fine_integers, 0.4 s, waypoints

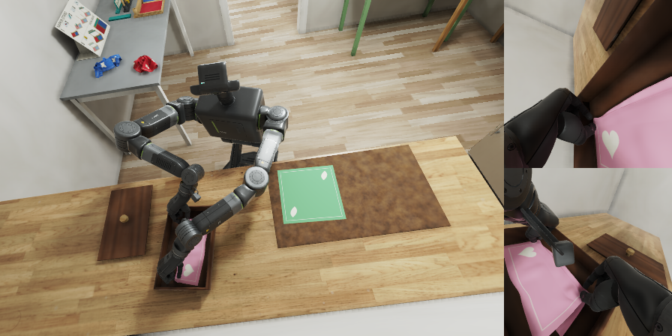R 569 -71 33, 34 14 -93, 63 -77 11, 0, tips 15 36 124, 16 56 125, 7 43 70, -10 42 60, -22 41 54. L 774 -20 32, 46 17 -87, -51 85 -10, 0, tips 15 -35 123, 16 -57 124, 6 -43 67, -10 -41 62, -21 -40 56. Base. Camera 768 379 981, -46 -21 -86, -25 96 -11
56861,-7076,3284,-28795,-10652,-5893,0,1499,3598,12389,1621,5567,12489,674,4309,6963,-1002,4189,5980,-2150,4070,5433,77415,-2038,3174,-7337,25232,530,0,1514,-3547,12331,1615,-5733,12410,638,-4290,6735,-1036,-4086,6184,-2146,-4010,5598,0,0,0

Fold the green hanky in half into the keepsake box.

56874,-7071,3650,-28795,-10654,-5891,727,1524,3086,12416,1552,6310,12556,606,4398,7369,-997,4062,6615,-2137,3921,5978,77375,-2057,3524,-7339,25231,531,719,1520,-3050,12480,1544,-6142,12508,640,-4303,7105,-1032,-4029,6566,-2164,-3985,5862,-11,7,0
